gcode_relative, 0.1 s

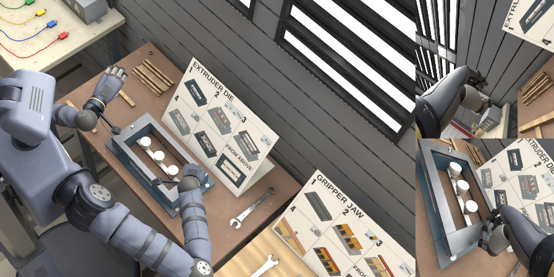R 427 -200 927, 0 -1 -100, 77 64 -1, 6, tips 17 32 107, 18 60 108, 6 45 63, -10 43 56, -22 41 51. L 466 219 1054, 58 57 -58, -74 7 -67, 33, tips 15 -23 124, 21 -71 125, 4 -71 125, -12 -71 122, -28 -73 110. Base. Camera -144 -776 2677, 37 33 -87, 74 -67 6

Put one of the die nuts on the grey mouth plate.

T1 G91 G1 X0.0 Y0.0 Z0.0 A0.0 B0.0 C0.0 S7.3
T1 M100 (thumb) 0.1 -2.0 0.0
T1 M100 (index) 0.1 2.1 0.0
T2 G91 G1 X0.0 Y0.0 Z0.0 A0.0 B0.0 C0.0 S33.0
